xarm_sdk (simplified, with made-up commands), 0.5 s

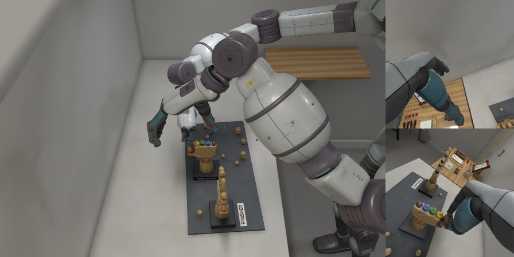R 771 -127 204, 1 0 -100, 16 99 0, 6, tips 22 40 153, 23 77 155, 9 56 78. L 804 205 570, 0 0 -100, -100 0 0, 119, tips 22 14 152, 30 -130 154, 6 -130 154. Base. Camera 841 861 1215, -6 -72 -69, -99 14 -5
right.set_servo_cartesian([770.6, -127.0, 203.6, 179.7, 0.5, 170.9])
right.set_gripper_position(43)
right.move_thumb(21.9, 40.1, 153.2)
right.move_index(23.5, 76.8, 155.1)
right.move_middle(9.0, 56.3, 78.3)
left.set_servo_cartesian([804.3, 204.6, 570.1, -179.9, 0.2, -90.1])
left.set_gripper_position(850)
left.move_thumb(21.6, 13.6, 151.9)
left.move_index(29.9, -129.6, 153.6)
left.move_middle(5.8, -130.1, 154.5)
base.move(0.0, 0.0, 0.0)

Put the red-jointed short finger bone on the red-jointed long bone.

right.set_servo_cartesian([770.4, -127.2, 203.5, 179.7, 0.5, 170.9])
right.set_gripper_position(63)
right.move_thumb(22.3, 37.8, 153.5)
right.move_index(23.3, 78.8, 155.3)
right.move_middle(9.0, 56.3, 78.2)
left.set_servo_cartesian([804.3, 204.6, 569.9, -179.9, 0.2, -90.1])
base.move(-0.1, 0.0, 0.0)
